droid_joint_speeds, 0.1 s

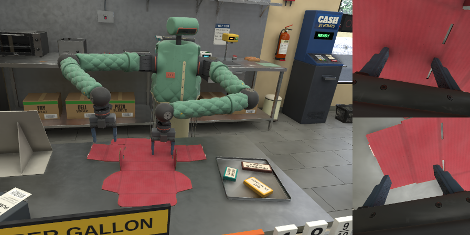R joints 97 48 -102 90 97 -81 34, 859 -317 881, -1 5 -100, -11 99 6, 82. L joints 83 20 -88 87 83 -88 73, 830 -46 815, 0 0 -100, -11 99 0, 82. Torso joints 559. Base. Camera 1923 0 1445, -93 1 -38, -2 100 6

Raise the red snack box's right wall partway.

[-0.05, 0.12, 0.06, -0.05, 0.05, 0.04, -0.16, 0.25, 0.00, -0.01, 0.00, 0.00, 0.00, 0.00, 0.00, 0.25, 0.000, 0.000, 0.000, 0.00]
